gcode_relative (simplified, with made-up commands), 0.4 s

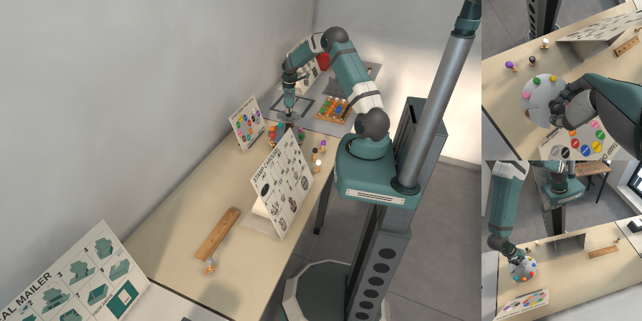R 394 -484 256, 5 -60 -80, -7 80 -60, 25, tips 14 25 124, 24 65 125, 6 66 126. Base. Camera 232 1127 1139, 20 -77 -61, -97 -26 1

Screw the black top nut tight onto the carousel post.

G91 G1 X2.7 Y-1.5 Z0.2 A0.0 B0.1 C-47.1 S10.5
M100 (thumb) -0.4 1.4 -1.0
M100 (index) 0.7 -1.2 -0.1
M100 (middle) 0.8 -1.4 -0.2
